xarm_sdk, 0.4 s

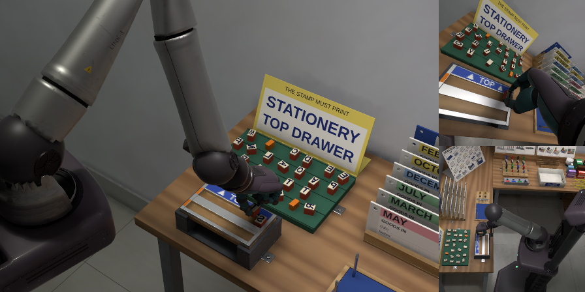R 451 -94 88, 0 0 -100, 100 6 0, 8, tips 16 31 124, 15 63 126, 6 44 63, -10 42 56, -22 41 51. Base. Camera -167 -778 1087, 46 59 -67, 77 -63 -3
arm.set_servo_cartesian([450.7, -93.5, 88.0, -180.0, 0.2, 93.3])
arm.set_gripper_position(67)
arm.move_thumb(15.9, 30.9, 124.2)
arm.move_index(15.5, 62.6, 125.5)
arm.move_middle(6.2, 44.5, 63.1)
arm.move_ring(-10.5, 42.0, 56.5)
arm.move_little(-21.8, 41.4, 51.2)
base.move(0.0, 0.0, 0.0)

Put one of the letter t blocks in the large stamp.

arm.set_servo_cartesian([450.3, -95.1, 76.5, -180.8, -0.1, 97.0])
arm.set_gripper_position(0)
arm.move_thumb(16.7, 47.9, 119.2)
arm.move_index(17.7, 46.0, 120.2)
arm.move_middle(6.1, 44.6, 63.1)
arm.move_ring(-10.7, 42.2, 56.4)
arm.move_little(-21.4, 41.4, 51.0)
base.move(0.0, 0.1, 0.0)
